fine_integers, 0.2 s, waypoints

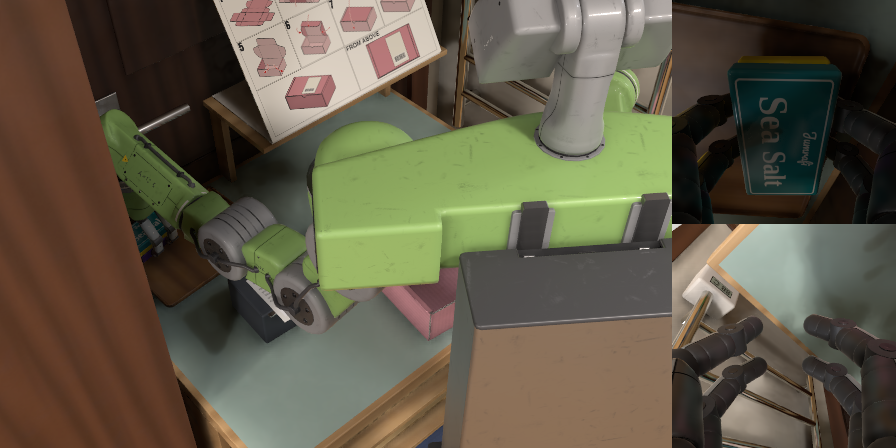R 488 -189 136, 34 0 -94, 0 100 0, 30, tips 18 -23 146, 18 23 146, -18 22 146, -18 -22 146. L 506 575 33, 7 -4 -100, 66 75 2, 49, tips 18 32 146, 18 -32 146, -18 -32 146, -18 33 146. Base. Camera -604 252 1140, 71 -2 -71, -6 -100 -4
48845,-18942,13559,-68,27900,-29,2968,1824,-2295,14646,1842,2273,14650,-1842,2240,14618,-1842,-2236,14634,50557,57498,3278,10864,28570,-242,4851,1844,3226,14623,1842,-3225,14614,-1842,-3187,14634,-1842,3266,14639,0,0,0

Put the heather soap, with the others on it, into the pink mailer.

48810,-18965,13571,-69,27892,-12,3022,1824,-2392,14665,1842,2309,14659,-1842,2275,14627,-1842,-2271,14643,49005,55744,6833,10870,28572,-270,3388,1844,1966,14305,1842,-1230,14115,-1842,-1069,14078,-1842,1345,14151,6,6,1
